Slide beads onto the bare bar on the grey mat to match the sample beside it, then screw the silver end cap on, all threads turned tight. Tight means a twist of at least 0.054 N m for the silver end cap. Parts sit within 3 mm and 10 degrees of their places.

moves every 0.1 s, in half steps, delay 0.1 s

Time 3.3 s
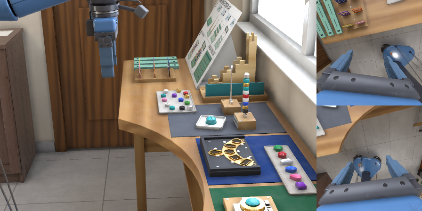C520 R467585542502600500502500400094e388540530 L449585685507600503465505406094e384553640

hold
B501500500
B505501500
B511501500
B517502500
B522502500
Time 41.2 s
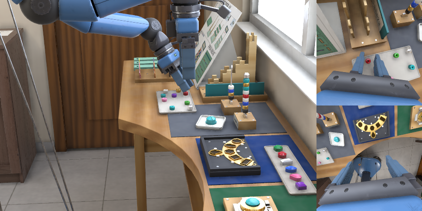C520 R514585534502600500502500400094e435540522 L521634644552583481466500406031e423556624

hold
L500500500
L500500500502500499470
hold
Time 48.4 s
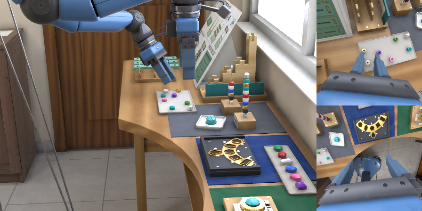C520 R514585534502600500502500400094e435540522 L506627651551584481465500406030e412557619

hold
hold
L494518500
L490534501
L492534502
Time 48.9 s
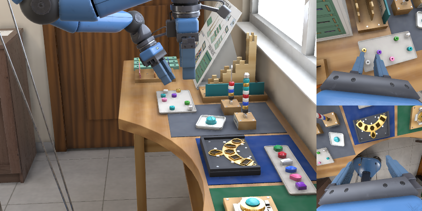C520 R514585534502600500502500400094e435540522 L505630651550584481465500406030e412557619

L497526503
L499516502
L500504500
hold
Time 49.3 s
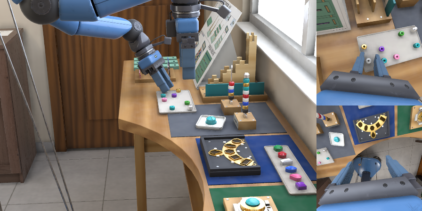C520 R514585534502600500502500400094e435540522 L504635651551584481465500406030e413557620

L499500498501500502470
hold
hold
hold
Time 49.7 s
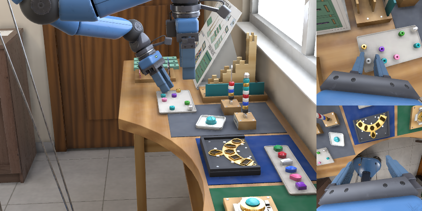C520 R514585534502600500502500400094e435540522 L504635651550585481466500406029e413557620

hold
hold
hold
hold
L500476500
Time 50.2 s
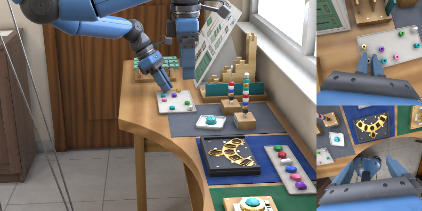C520 R514585534502600500502500400094e435540522 L504635651550585481465500406016e413557620

L501452498
L513434486
L527428470
L545438452
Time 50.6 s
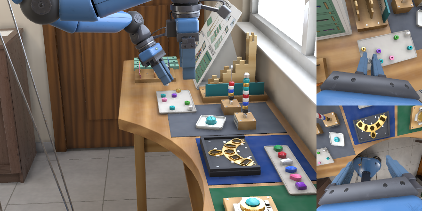C520 R514585534502600500502500400094e435540522 L507624649550585482466500406016e411557618

L558450440499500498500
L565456436
L565460436
L563460434
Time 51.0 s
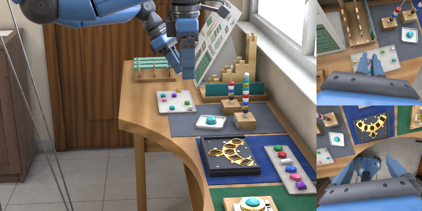C520 R514585534502600500502500400094e435540522 L519613636550585482466500406016e416557620

L561458435
L563458434
L563458434
L561460437
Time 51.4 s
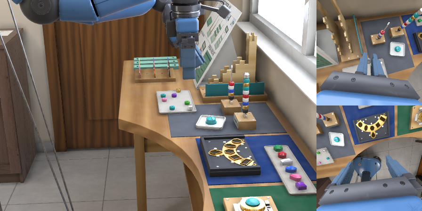C520 R514585534502600500502500400094e435540522 L533604621550584482466500406016e426555620

L558462442
L543470454
L525482472
L511490487
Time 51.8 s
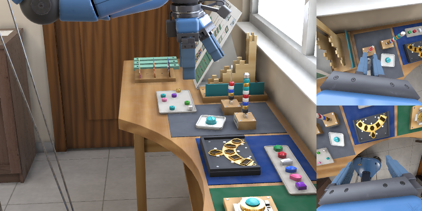C520 R514585534502600500502500400094e435540522 L544597610550584482466500406016e435553619

L503494495
L502496499
hold
hold
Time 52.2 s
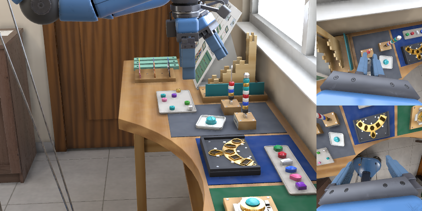C520 R514585534502600500502500400094e435540522 L545596609551584482466500406016e436553619

hold
hold
hold
hold
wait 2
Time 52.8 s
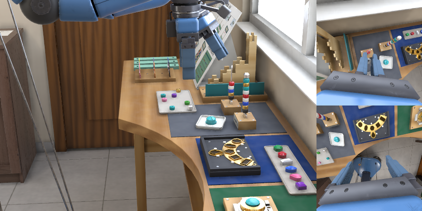C520 R514585534502600500502500400094e435540522 L545596609551584482466500406016e436553619

hold
L521500492
L539502485
L539504485
L530508487
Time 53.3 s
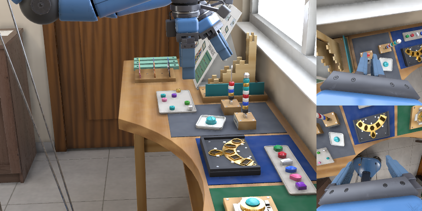C520 R514585534502600500502500400094e435540522 L551597607550584482466500406016e442551618

L517510493
L504514499500500500500
L498516501
L498522501
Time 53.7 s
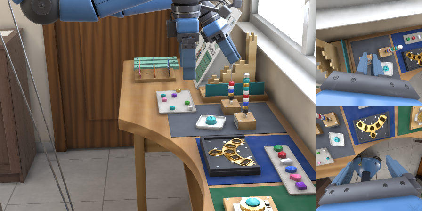C520 R514585534502600500502500400094e435540522 L554600606550585482466500406016e444550618

L500538500
L500552500
L500550500
L498538501500500500515
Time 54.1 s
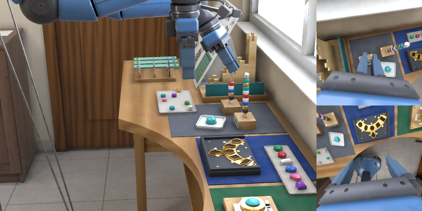C520 R514585534502600500502500400094e435540522 L554609606550584482466500406016e445550618

L498520501
hold
hold
hold
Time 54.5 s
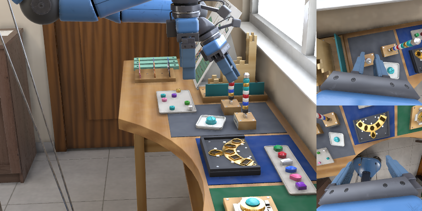C520 R514585534502600500502500400094e435540522 L554613606550584481465500406031e445550618

hold
L479494508
L456490514
L435492519
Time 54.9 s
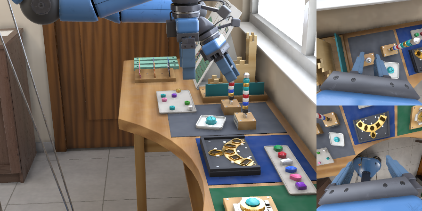C520 R514585534502600500502500400094e435540522 L551612607550585482466500406031e440552618

L418498519
L410514511
L411532500
L412540496
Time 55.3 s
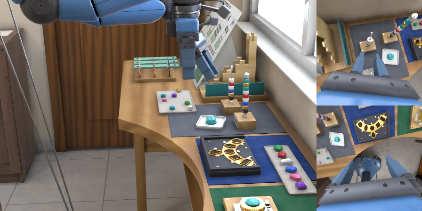C520 R514585534502600500502500400094e435540522 L533613610550584482466500406031e421556619

L413540495
L416540497
L422538497
L448532498
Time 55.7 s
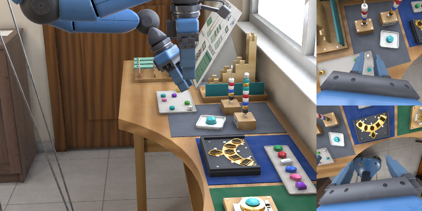C520 R514585534502600500502500400094e435540522 L514623609550585482466500406031e404556618

L475524501
L492516500
L500510500
hold
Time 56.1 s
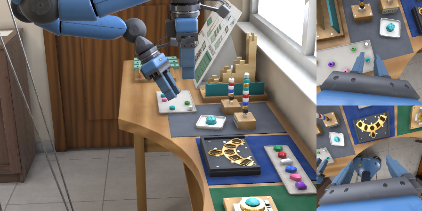C520 R514585534502600500502500400094e435540522 L508627609550584482465500406031e402556618

hold
hold
hold
hold
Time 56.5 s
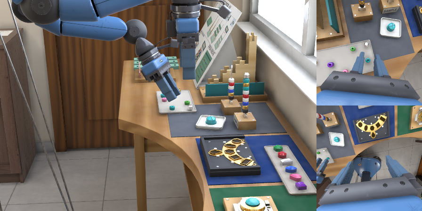C520 R514585534502600500502500400094e435540522 L509628609550585482465500406031e402556618

hold
hold
hold
L502518499
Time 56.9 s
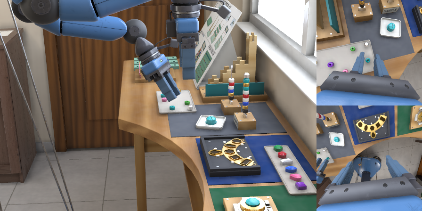C520 R514585534502600500502500400094e435540522 L509628609550585482465500406031e402556618

L502534499
L502536499
L500528500
L500514500
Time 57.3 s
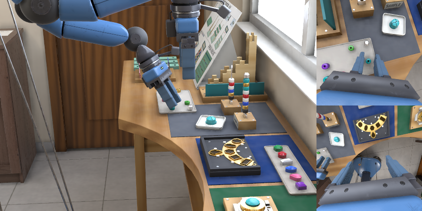C520 R514585534502600500502500400094e435540522 L509635609550585481465500406031e405557618

L498504501
hold
L498500501500500500470
hold
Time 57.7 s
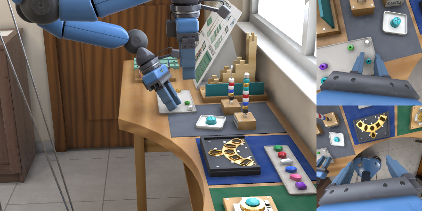C520 R514585534502600500502500400094e435540522 L509635609550584481465500406031e405557618

hold
hold
hold
hold
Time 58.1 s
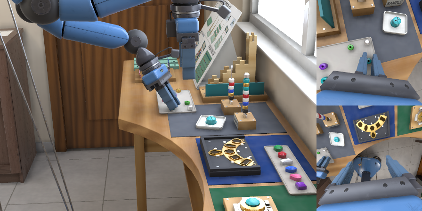C520 R514585534502600500502500400094e435540522 L509635609550584481465500406016e405557618

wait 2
L500476500
L504450499
L518428499
L537418500
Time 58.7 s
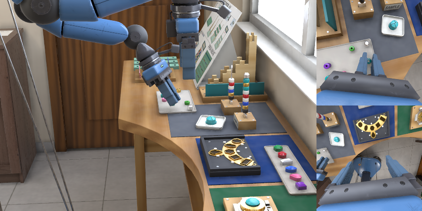C520 R514585534502600500502500400094e435540522 L510628609550585482465500406016e404556618

L560424500
L577434499
L583438499
L584440501
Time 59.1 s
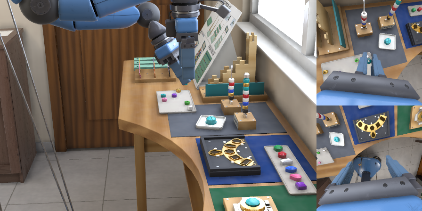C520 R514585534502600500502500400094e435540522 L524612609550584481465500406016e417557618

L582440502
L577440501
L556454501
L535472500
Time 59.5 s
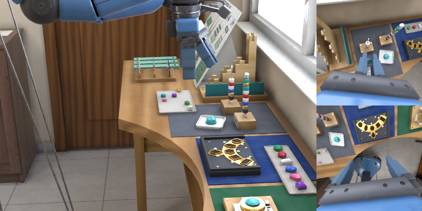C520 R514585534502600500502500400094e435540522 L541599609550584481465500406016e433554619

L518486499
L508492500
hold
L500498500
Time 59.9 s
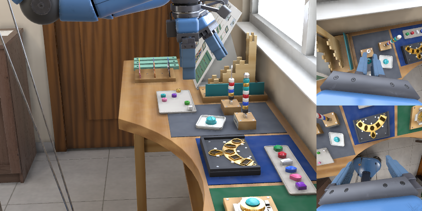C520 R514585534502600500502500400094e435540522 L545596609550585481465500406016e436553619

hold
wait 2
L521500492
L540502487
L542504486
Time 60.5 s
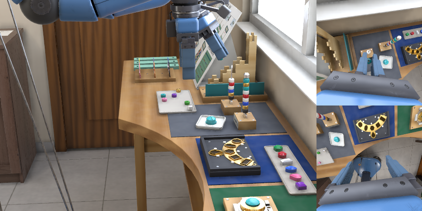C520 R514585534502600500502500400094e435540522 L548596608550584481465500406016e440552618

L532508489
L517510493
L505510496
L499512498
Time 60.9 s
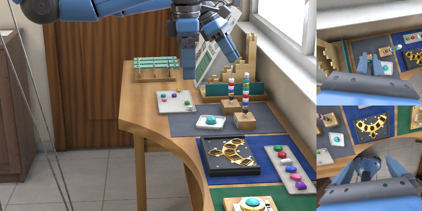C520 R514585534502600500502500400094e435540522 L554598606550585482465500406016e444550618

L498518501
L500530500
L500540500
L500540500
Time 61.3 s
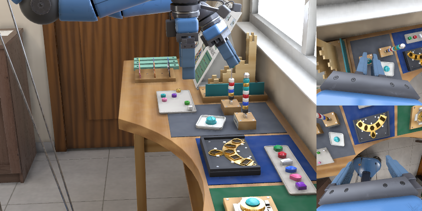C520 R514585534502600500502500400094e435540522 L554604606550584481465500406016e445550618

L500534500500500500514
L500518500
L498504501
hold
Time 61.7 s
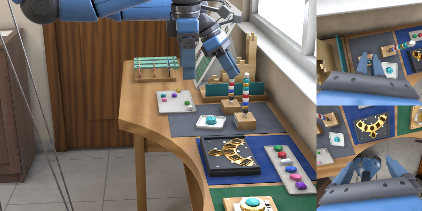C520 R514585534502600500502500400094e435540522 L554610605550585481465500406025e445550618

hold
hold
hold
hold
L477494508
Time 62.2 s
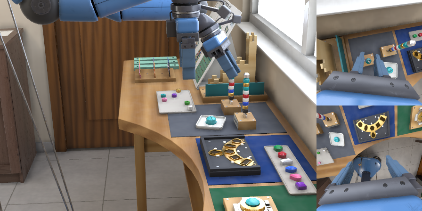C520 R514585534502600500502500400094e435540522 L554610606550585481465500406030e445550618

L454490519
L435492535
L427498552499500498500
L432514567
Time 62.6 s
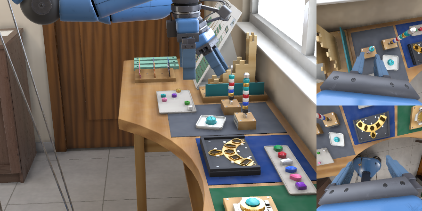C520 R514585534502600501502500400094e435540522 L541609613550584481465500406030e432554620

L443528577
L450536581
L451536583
L448536581499500498500
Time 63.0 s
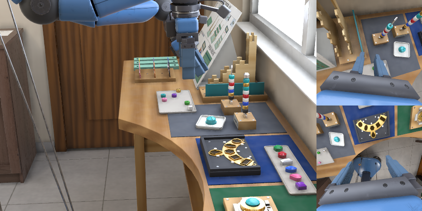C520 R514585534502600500502500400094e435540522 L529616631551584481465500406030e422556621

L446534580
L448534581
L452534574
L467530551
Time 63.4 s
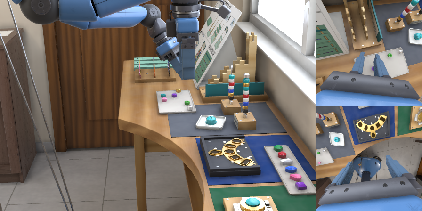C520 R514585534502600500502500400094e435540522 L518623648552583480465500406030e419556623

L483526528
L495518512
L499508502
hold
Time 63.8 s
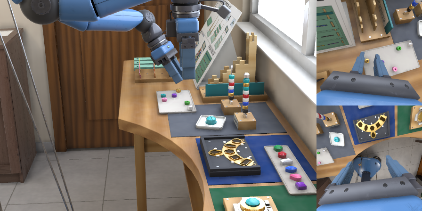C520 R514585534502600500502500400094e435540522 L516627652551584481465500406030e419556623

L500500500
hold
L500500500
hold
hold
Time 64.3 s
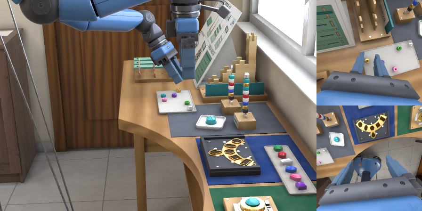C520 R514585534502600500502500400094e435540522 L516628652551584481465500406030e419556624

L499516502499500498500
L497532505
L499534504
L501528502
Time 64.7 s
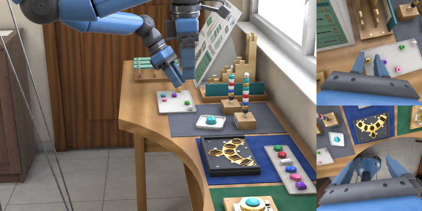C520 R514585534502600500502500400094e435540522 L515633653552583481465500406030e421556625

L500516500
hold
hold
L498500499500500500470
hold
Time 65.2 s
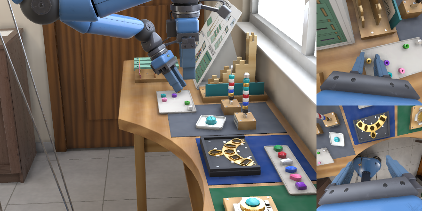C520 R514585534502600500502500400094e435540522 L515635653552583481465500406030e422556625

hold
hold
hold
hold
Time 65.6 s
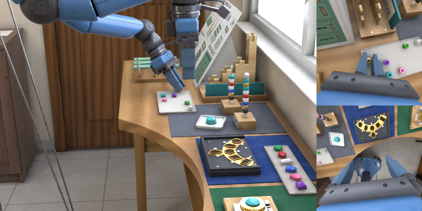C520 R514585534502600500502500400094e435540522 L515635652552583481465500406016e422556625

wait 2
L500474500
L503448497
L513430480
L526422459
